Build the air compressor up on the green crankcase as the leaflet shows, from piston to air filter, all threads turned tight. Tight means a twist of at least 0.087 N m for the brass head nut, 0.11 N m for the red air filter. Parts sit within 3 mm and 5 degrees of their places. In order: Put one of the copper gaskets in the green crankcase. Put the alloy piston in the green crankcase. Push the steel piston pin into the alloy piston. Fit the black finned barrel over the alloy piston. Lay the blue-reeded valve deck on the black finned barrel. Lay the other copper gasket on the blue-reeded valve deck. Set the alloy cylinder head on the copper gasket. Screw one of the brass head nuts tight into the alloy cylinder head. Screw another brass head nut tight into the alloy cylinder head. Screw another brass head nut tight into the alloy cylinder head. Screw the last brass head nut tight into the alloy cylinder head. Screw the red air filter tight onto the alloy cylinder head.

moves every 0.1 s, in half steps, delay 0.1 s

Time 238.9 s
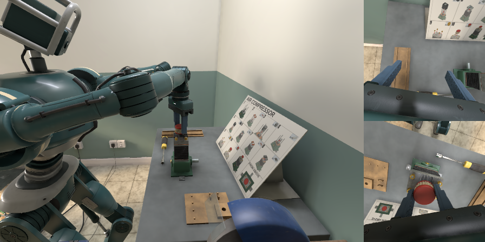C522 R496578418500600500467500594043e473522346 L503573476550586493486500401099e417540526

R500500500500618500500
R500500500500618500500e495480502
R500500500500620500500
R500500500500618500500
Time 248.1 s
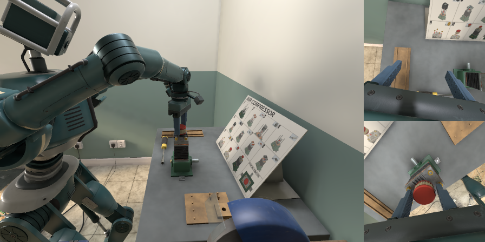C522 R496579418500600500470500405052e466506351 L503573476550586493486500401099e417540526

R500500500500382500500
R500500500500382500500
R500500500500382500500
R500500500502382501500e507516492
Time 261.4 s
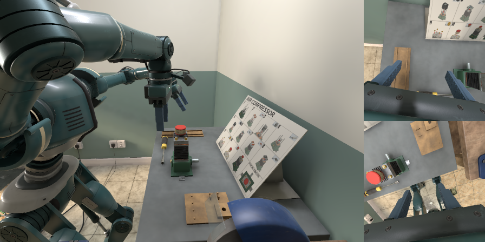C522 R483556379500600500491500400060e455497310 L503573476550586493486500401099e417540526

done
